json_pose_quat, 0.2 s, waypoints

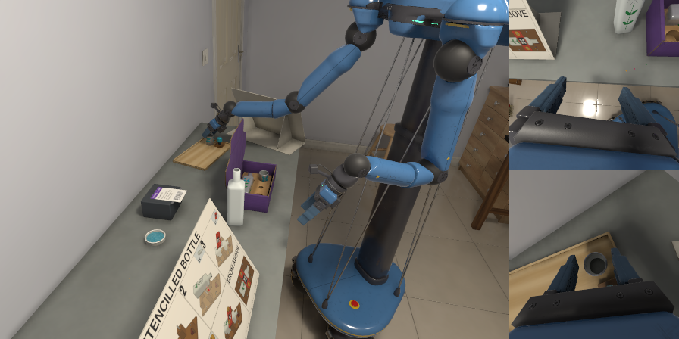R 575 -658 71, 37 -53 -77, -82 -57 0, 59. L 455 168 141, 56 -19 -81, -57 -80 -20, 94. Base. Camera 916 859 773, -32 -80 -51, -94 35 5
{"right": {"position": [0.575, -0.658, 0.071], "rotation": [0.157, 0.831, -0.438, 0.304], "gripper": 0.059}, "left": {"position": [0.455, 0.168, 0.141], "rotation": [0.004, -0.896, 0.317, -0.310], "gripper": 0.094}, "base": [0.000, 0.000, 0.000]}

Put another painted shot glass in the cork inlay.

{"right": {"position": [0.577, -0.661, 0.059], "gripper": 0.019}, "left": {"position": [0.455, 0.169, 0.141]}}
